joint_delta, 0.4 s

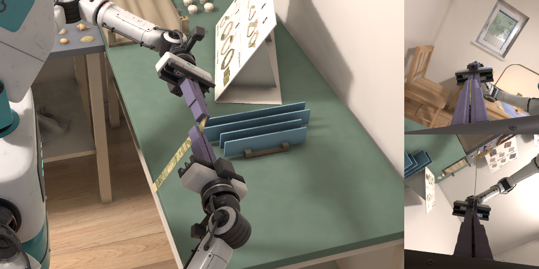R joints 55 42 -41 102 -45 52 -19, 462 -4 1086, -1 100 1, -80 -1 60, 2. L joints 110 54 -111 100 16 44 -61, 478 29 1107, 4 -100 -2, -79 -5 61, 1. Torso joints 262. Camera 221 -1030 1970, 18 74 -64, 98 -22 3

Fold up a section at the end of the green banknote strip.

R498502501504492496491504 L486500512493495509486499
